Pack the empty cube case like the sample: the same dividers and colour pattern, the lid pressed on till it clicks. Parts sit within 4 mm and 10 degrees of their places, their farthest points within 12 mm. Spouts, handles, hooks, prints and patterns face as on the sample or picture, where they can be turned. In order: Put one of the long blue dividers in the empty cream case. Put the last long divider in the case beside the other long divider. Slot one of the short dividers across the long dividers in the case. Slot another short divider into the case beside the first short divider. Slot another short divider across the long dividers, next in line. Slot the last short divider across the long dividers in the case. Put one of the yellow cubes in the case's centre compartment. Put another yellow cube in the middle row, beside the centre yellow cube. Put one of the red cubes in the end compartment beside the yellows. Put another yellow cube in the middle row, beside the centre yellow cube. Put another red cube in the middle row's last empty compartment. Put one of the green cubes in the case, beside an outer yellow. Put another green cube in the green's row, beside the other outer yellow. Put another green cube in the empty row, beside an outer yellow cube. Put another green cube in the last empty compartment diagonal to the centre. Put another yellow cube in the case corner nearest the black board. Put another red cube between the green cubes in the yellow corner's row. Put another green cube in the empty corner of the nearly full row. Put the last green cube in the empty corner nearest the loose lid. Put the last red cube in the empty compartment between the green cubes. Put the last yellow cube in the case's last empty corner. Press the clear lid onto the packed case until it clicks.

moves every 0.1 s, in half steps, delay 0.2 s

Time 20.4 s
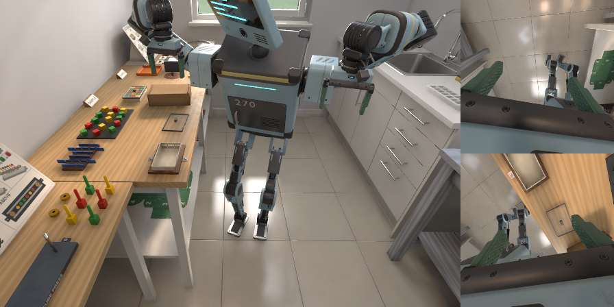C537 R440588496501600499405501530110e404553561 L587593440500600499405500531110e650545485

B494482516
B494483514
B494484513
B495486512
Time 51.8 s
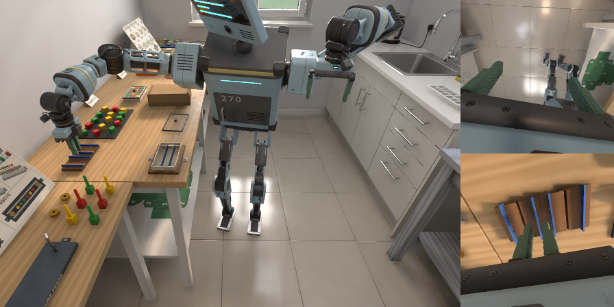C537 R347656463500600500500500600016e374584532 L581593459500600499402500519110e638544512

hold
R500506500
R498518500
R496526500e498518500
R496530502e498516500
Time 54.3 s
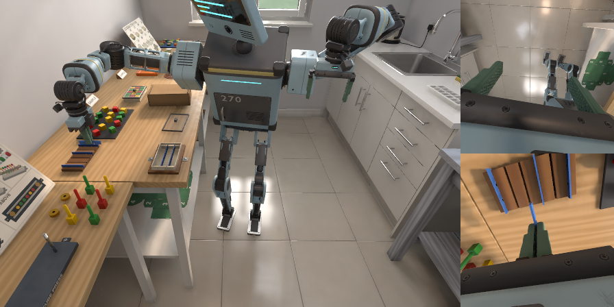C537 R365645466502600499500501600002e373583541 L581593459500600499402500519110e638544511

R611500514
R611502516500500494500
R611502516500500494500
R611502516
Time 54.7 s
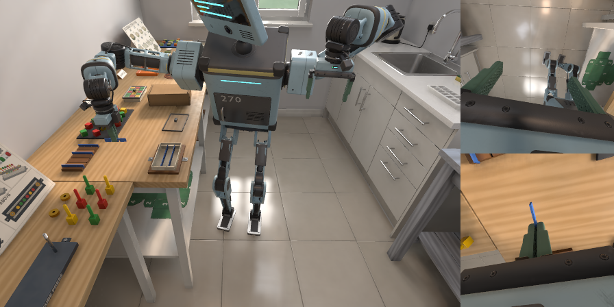C537 R389645469504600500500500600002e372584544 L581593459500600499402500519110e638544512

R613502514500500496500
R613502514500500494500e510478467
R611506514500500494500e513476459
R607512514500500494500e519470451
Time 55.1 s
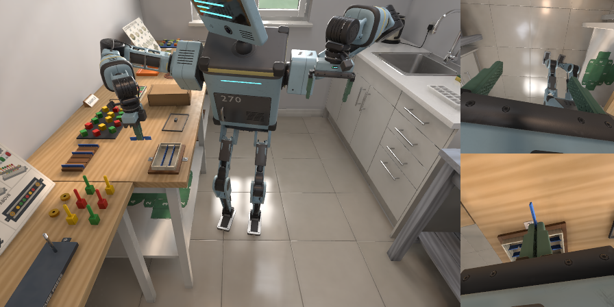C537 R413645473507600500500500600002e373580541 L581593459500600499402500519110e638544512

R591522512e518476449
R569534509500500496500
R538534505
R512528501
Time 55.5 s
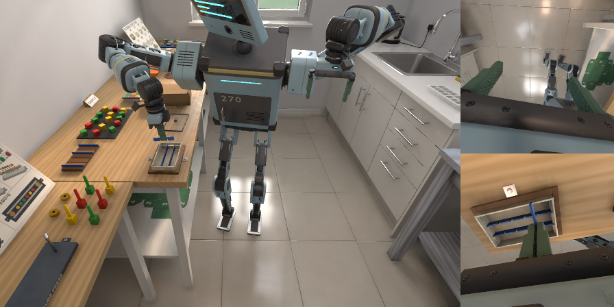C537 R434648477509600500500500600002e377574531 L582593459500600499402500519110e638544512

R500516500
hold
hold
hold
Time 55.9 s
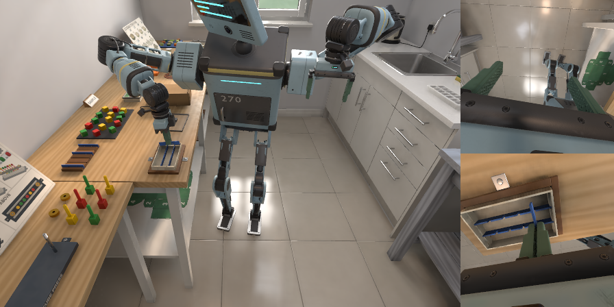C537 R437653477511599500501500600002e378574527 L581593459500600499402500519110e638544512

R498504498
R498508498
R498512498
R500512500
R498510500
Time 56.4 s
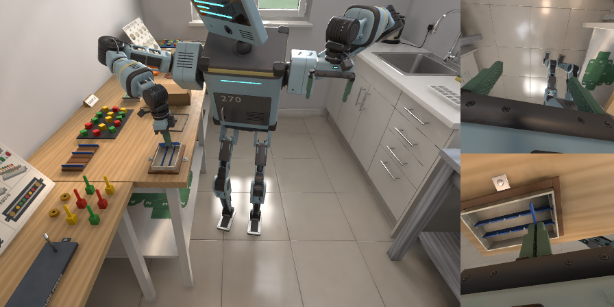C537 R437654477511599499501500600002e378575526 L581593459500600499402500519110e638544512

R496508500
R496508500500500504500
R500508500501500512500
R502514500501500516500
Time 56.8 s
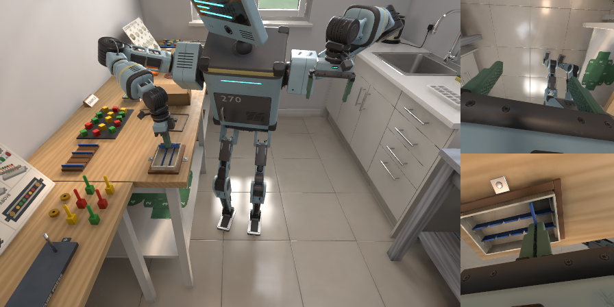C537 R436656477510599500501500600002e378576526 L581593459500600499402500519110e638544512

R502518500499500514500
R500518500499500508500
R500518500
R500514500
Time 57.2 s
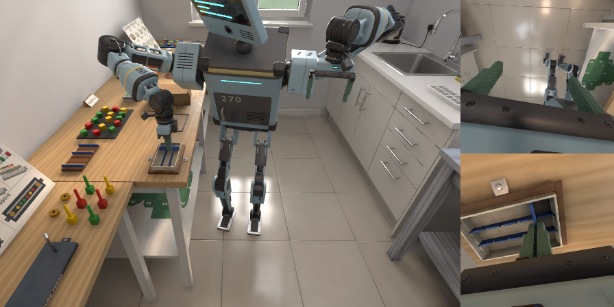C537 R437660477500600500501500600002e381573520 L582593459500600499402500519110e638544512

R500512500
R500508500
hold
hold
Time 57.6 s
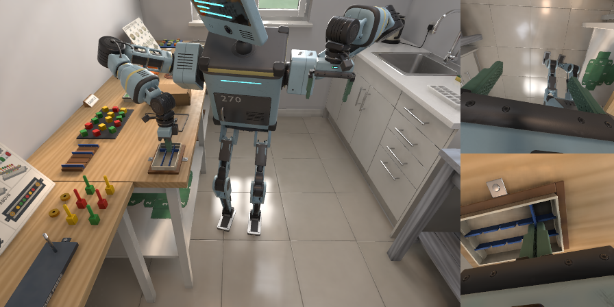C537 R437662477500600500501500600002e382574518 L581593459500600499402500519110e638544512

R500502500500500500514
hold
hold
hold
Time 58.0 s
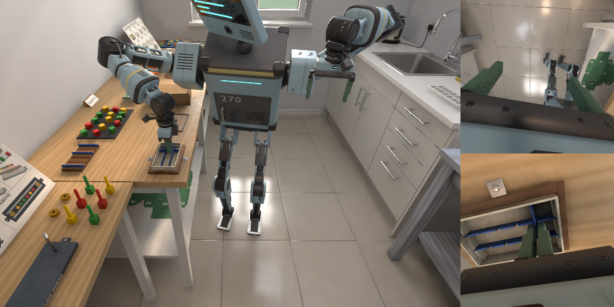C537 R437663477500600500501500600012e382574518 L581593459500600499402500519110e638544512

R500498500
R500490500
R500478500
R498460500
R492444499
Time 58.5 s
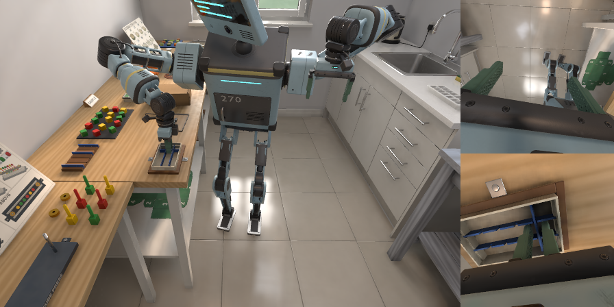C537 R437662477500600500501500600016e382573518 L581593459500600499402500519110e638545512

R466438498502500500500e483496547
R438442496e475512564
R413458494e471526570
R401478495
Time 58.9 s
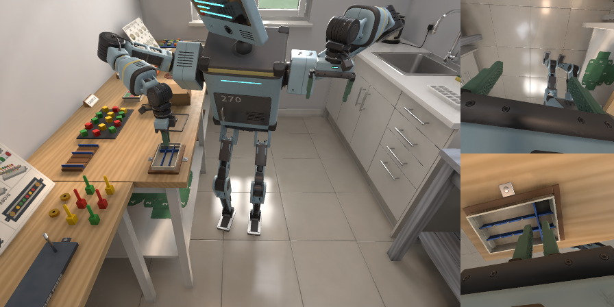C537 R433651477500600500500500600016e380571525 L582593459500600499402500519110e638544512

R397490495
R397498493
R397500493
R397502493
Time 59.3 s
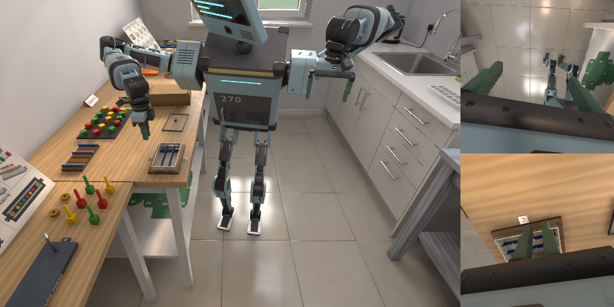C537 R413645475500600500500500600016e374578540 L581593459500600499402500519110e638545512

R397502493
R397500493
R397498493
R397500493502500500500e498510500
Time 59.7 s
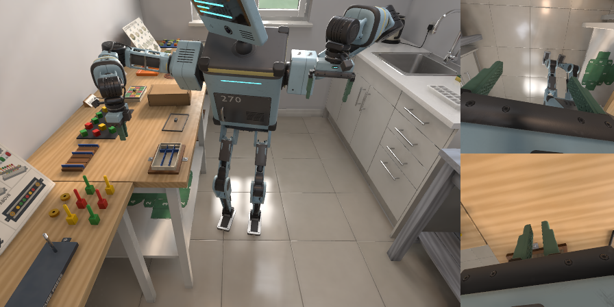C537 R391645473500600500500500600016e372584547 L581593459500600499402500519110e638545512

R397502493
R399504493500498502500
R403512493
R409522492
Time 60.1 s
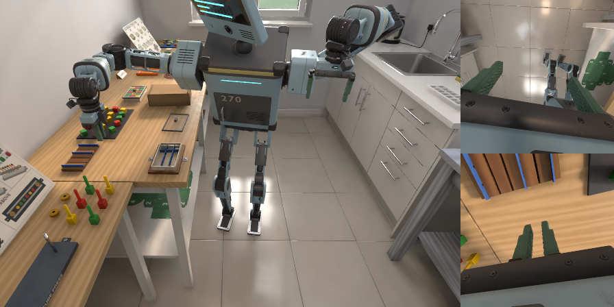C537 R368645472501600500500500600016e371586548 L581593459500600499402500519110e638544512

R429534493
R456542495
R480538497
R494526498
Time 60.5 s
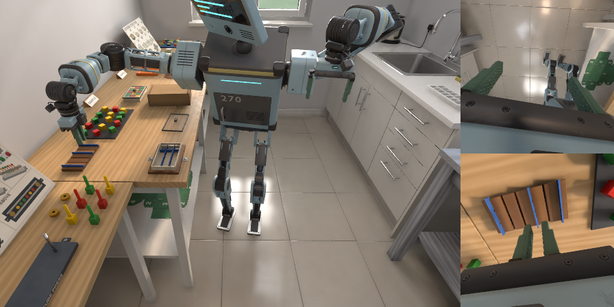C537 R349650470500600500500500600016e372585542 L581593459500600499402500519110e638544512

R500512498
hold
hold
R500512500
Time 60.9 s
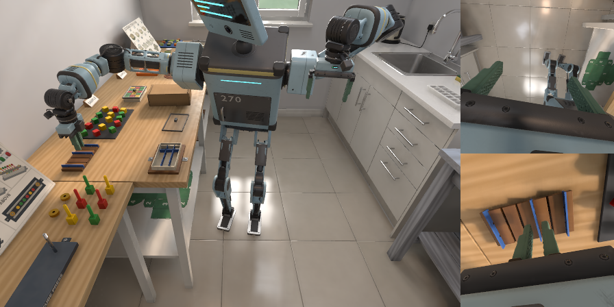C537 R347656470500600500500500600016e372586540 L581593459500600499402500519110e638544512

R500524498
R500530498
R500528498500500500497
R500520500
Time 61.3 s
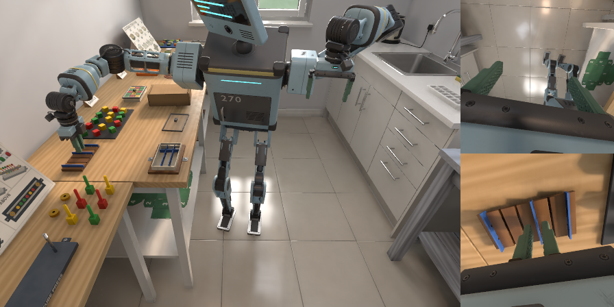C537 R347659470500600500500500600016e372586540 L581593459500600499402500519110e638544512

R502512500500500500497
hold
R500500500500500500497
hold
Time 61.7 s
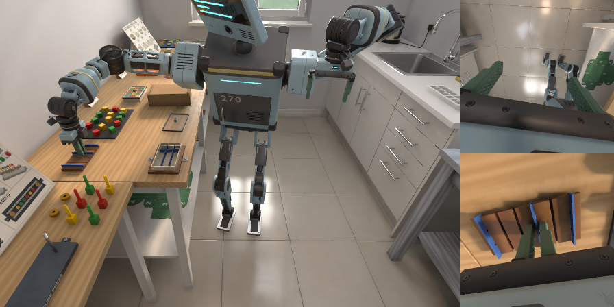C537 R347663469500600500500500600010e372587539 L581593459500600499402500519110e638544512

R500500500500500500497
R500498500
R500490500
R500476500
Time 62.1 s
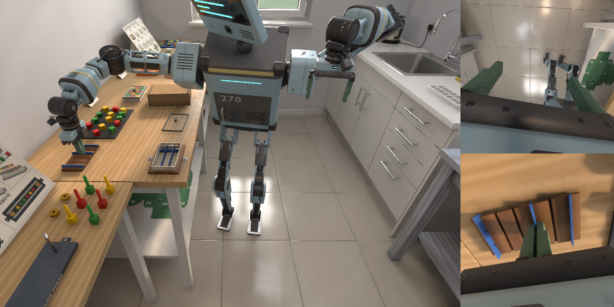C537 R347663469500600500500500600002e372587539 L581593459500600499402500519110e638544512

R506456500
R518440501500500498506e499492518
R546436501e498496524
R574442501500500498500
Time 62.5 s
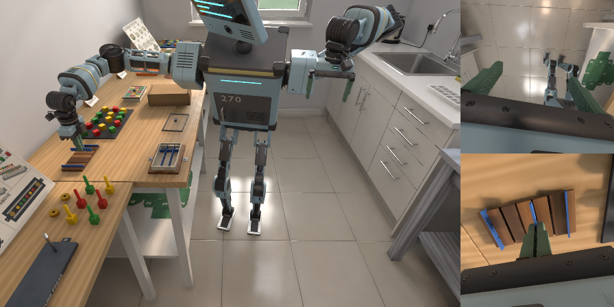C537 R348656469500600500500500600002e372586540 L581593459500600499402500519110e638544512

R596462499500500496500
R606482498
R610494498502502494500
R612500498
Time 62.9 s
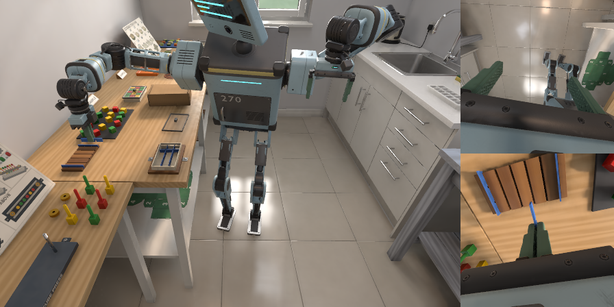C537 R365645470501600499499501600002e372585545 L581593459500600499402500519110e638544512

R612502498500500494500
R610502496e503492484
R612500496500500496500e506484473
R612502498500502494500
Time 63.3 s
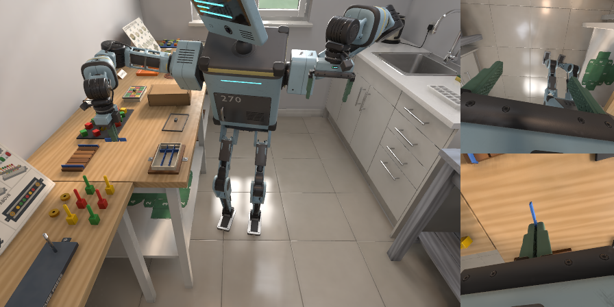C537 R389645470504600500500500600002e372583545 L581593459500600499402500519110e638544512

R612500498
R612502498500500494500
R610506496
R606512496500500494500
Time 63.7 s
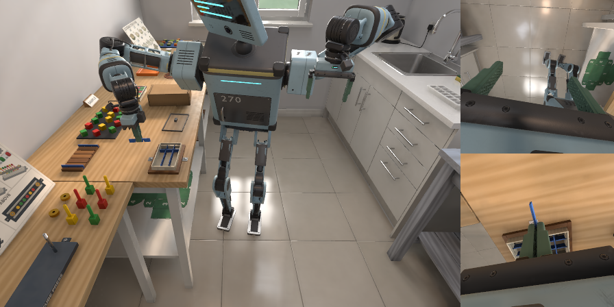C537 R413645470507600500501500600002e374578538 L581593459500600499402500519110e638545512

R590524498
R566532499e519496451
R536532497e508506469
R512526499e503506486
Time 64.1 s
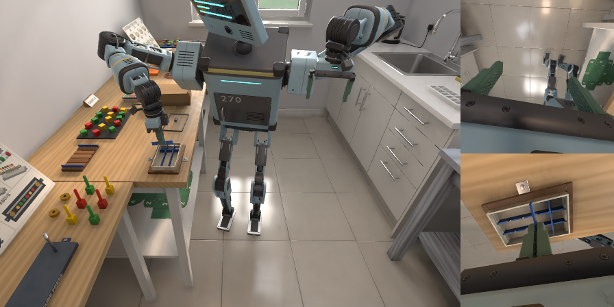C537 R434648470510600500501500600002e380570525 L582593459500600499402500519110e638545512

R500514500500500498500
hold
hold
hold
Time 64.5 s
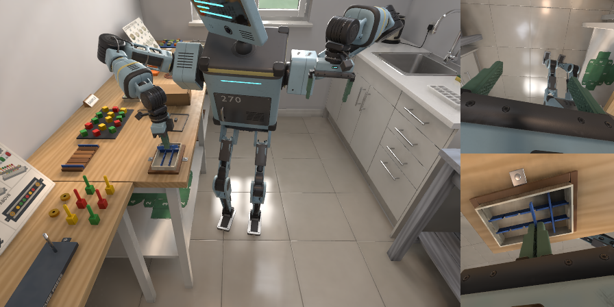C537 R437653470511599500501500600002e381571521 L581593459500600499402500519110e638545512

R500506500
R500512500500500502500
R498514500
R498514500
R498510498500500498500
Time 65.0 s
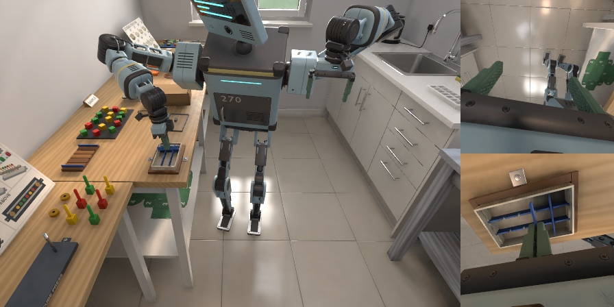C537 R437654470510599500501500600002e381572520 L581593459500600499402500519110e638545512

R496508498
R498508500498500504500
R500510500499500512500
R502512500499500516500
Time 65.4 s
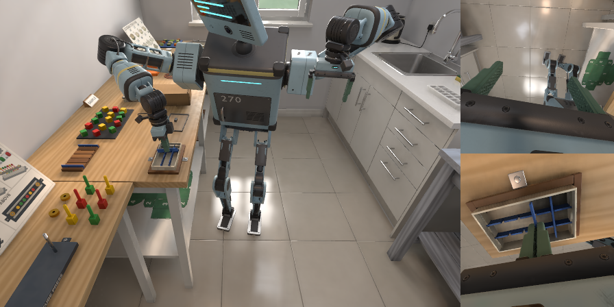C537 R437656469511599500501500600002e381573520 L581593459500600499402500519110e638545512

R502516500501500514500
R500518500501500508500
R498518500500500504500
R500516500
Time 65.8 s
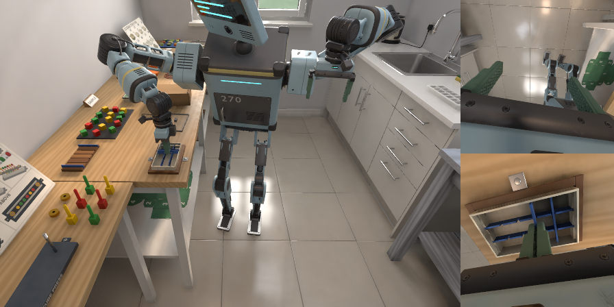C537 R437659469501600500501500600002e385570515 L582593459500600499402500519110e638545512

R500514500
hold
hold
hold
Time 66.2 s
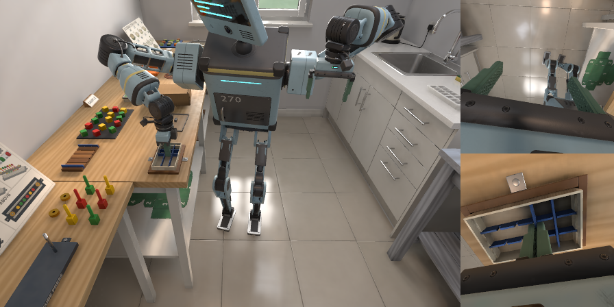C537 R437662469500600500501500600002e386571513 L581593459500600499402500519110e638545512

R500500500500500500514
hold
hold
hold
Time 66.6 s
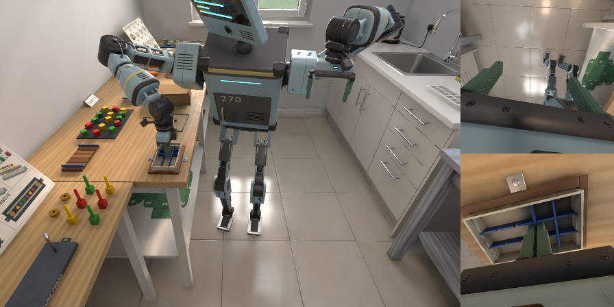C537 R437663469500600500501500600003e385571513 L581593459500600499402500519110e638545512

R500496500
R500486500
R498468500
R496450500
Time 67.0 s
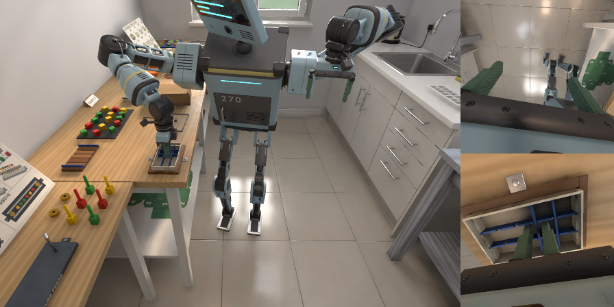C537 R437662469500600500501500600016e385571513 L581593459500600499402500519110e638545512

R480438495
R451438489
R425450483e472512554
R406470481
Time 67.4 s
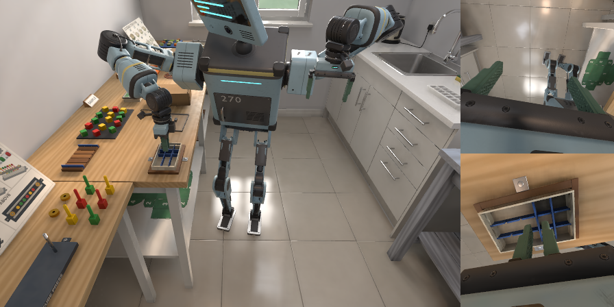C537 R435652469499600500501500600016e384568518 L582593459500600499402500519110e638545512

R400486479
R398494477502500500500
R398498477
R398500479
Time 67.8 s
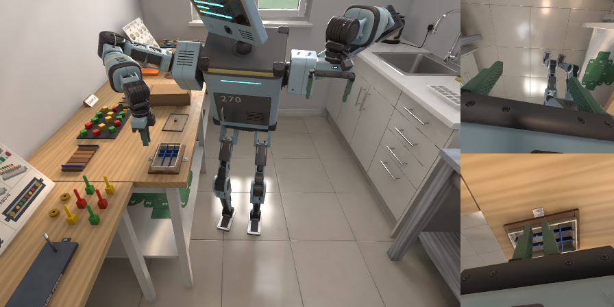C537 R416645465500600500501500600016e379571529 L581593459500600499402500519110e638545512

R398500479
R398500477
R400500477500498500500e497514492
R400500477e499514488
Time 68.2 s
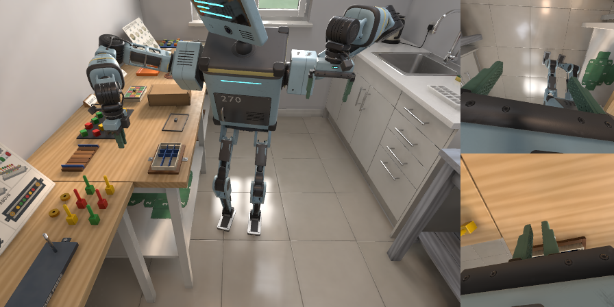C537 R394645460500600500501500600016e376575532 L581593459500600499402500519110e638545512

R400502477
R400502475
R402506477
R404514477498498502500
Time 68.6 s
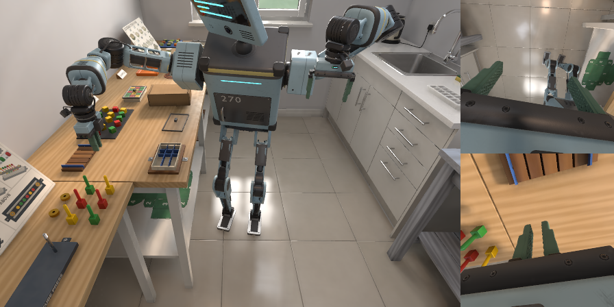C537 R372645454501600500500500600016e376577529 L581593459500600499402500519110e638545512

R420528480
R445542486
R469542490
R488532495
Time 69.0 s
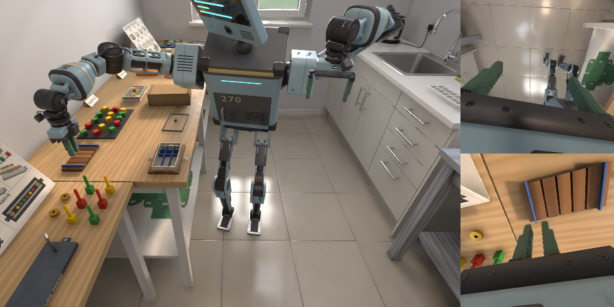C537 R351648450501600500499500600016e379581520 L581593459500600499402500519110e638545512

R498520498
hold
hold
hold
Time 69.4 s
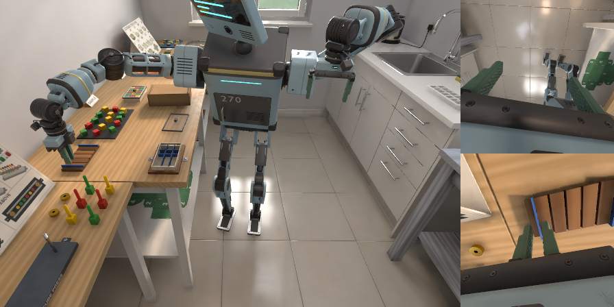C537 R347656449500600500499500600016e380584516 L581593459500600499402500519110e638545512

R498512502
R496524502
R496530500
R498528498500500500497
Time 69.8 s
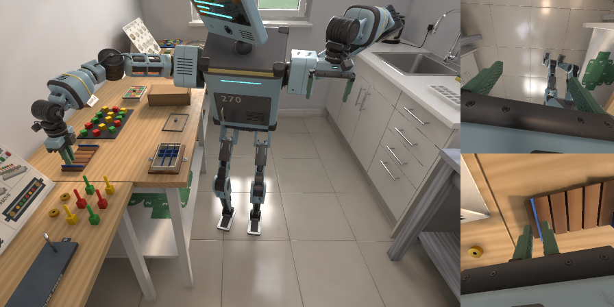C537 R347658449500600500499500600016e380585516 L582593459500600499402500519110e638545512

R500520500
R500512500500500500497
hold
R500502500500500500497
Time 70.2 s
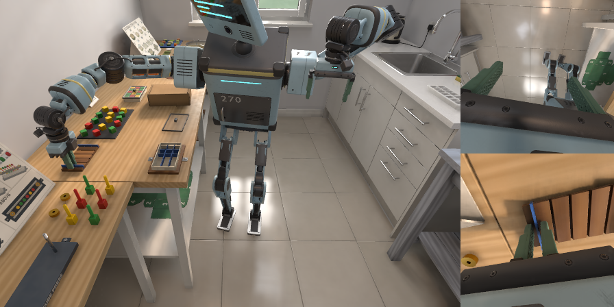C537 R346663449500600500499500600010e380587515 L581593459500600499402500519110e638545512

hold
R500500500500500500497
hold
hold
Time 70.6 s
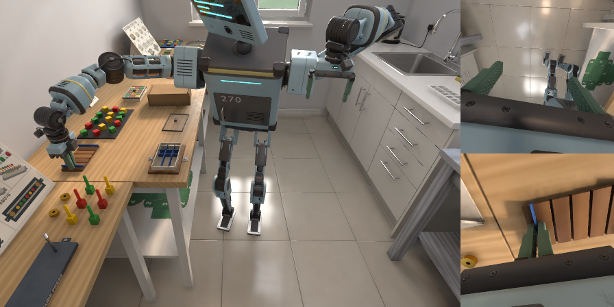C537 R346663449500600500499500600002e380588515 L581593459500600499402500519110e638545512

R500490500
R502476500
R506454502500502500506
R518436503e496474524
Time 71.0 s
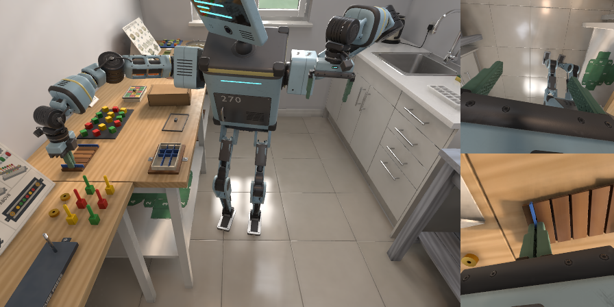C537 R346662449500600500499500600002e380587515 L581593459500600499402500519110e638545512

R547434507500500498500
R575444513502500496500
R595462515
R605482515500500496500
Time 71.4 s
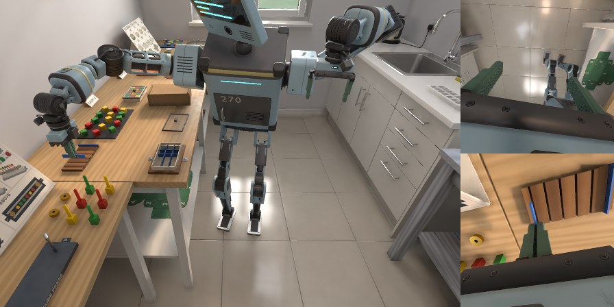C537 R354649450501600500500500600002e379582520 L581593459500600499402500519110e638545511

R609494514500500494500
R609500514e495494520
R611502516502502496500e497496512
R611502514500502494500
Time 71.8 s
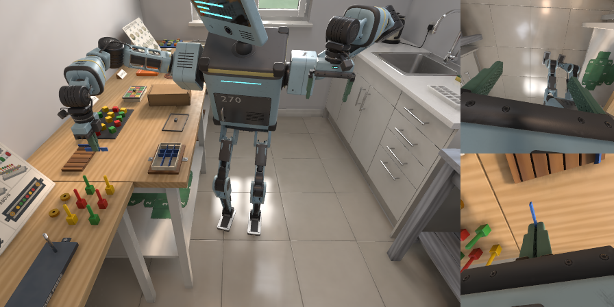C537 R377645453503600500500500600002e377576528 L581593459500600499402500519110e638545512

R611502514500500494500
R611502514
R611500514500500496500
R611502514500500494500
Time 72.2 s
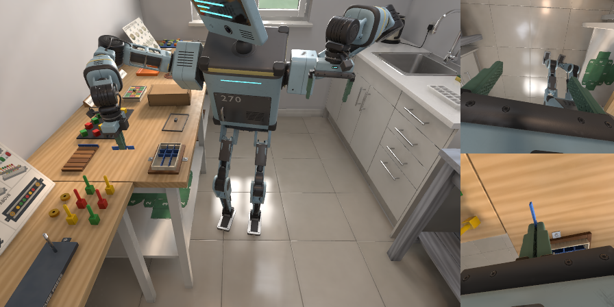C537 R401645457506600500500500600002e377575529 L581593459500600499402500519110e638544511

R611506514500500494500
R605512513e521486460
R589522512500500496500
R567532509
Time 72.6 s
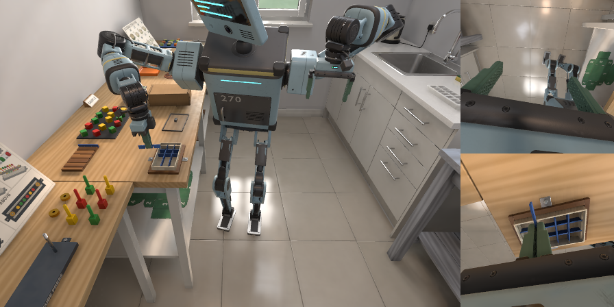C537 R425646460509600500501500600002e381570524 L581593459500600499402500519110e638544511

R536532503
R512526501500500498500
R500514500
hold
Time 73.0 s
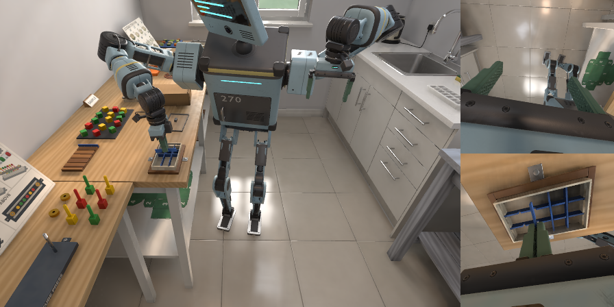C537 R437652462510599500501500600002e385569516 L581593459500600499402500519110e638544512

hold
hold
R500506500
R500510500
R498514500
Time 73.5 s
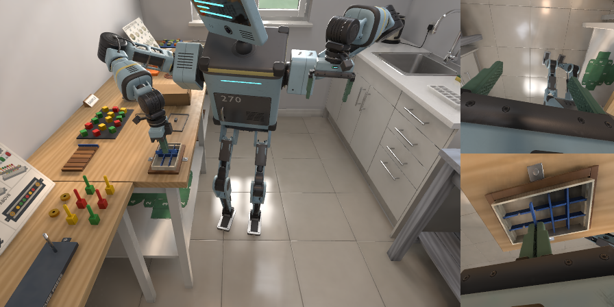C537 R437653462511599500501500600002e385569516 L581593459500600499402500519110e638544512

R498514498
R498510498
R496506500
R496506500500500506500
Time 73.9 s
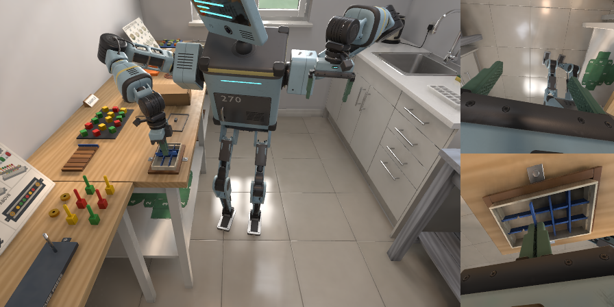C537 R437656462511599500501500600002e385570515 L581593459500600499402500519110e638544512

R500510500501500512500
R502514500501500516500
R502518500499500514500
R500518500499500508500
